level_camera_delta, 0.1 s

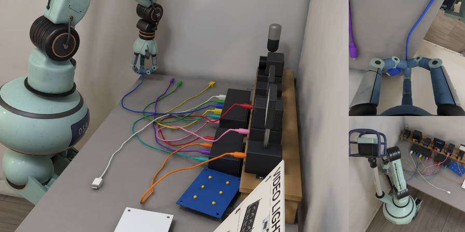R -105 619 1599, -11 99 7, -92 -13 36, 0, tips 0 -6 133, 6 3 134, -6 5 134. Base. Camera 652, 1 45 89, 100 -3 0

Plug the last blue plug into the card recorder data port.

R530473463500511498538t500527470i467482450m533480452 B500500500
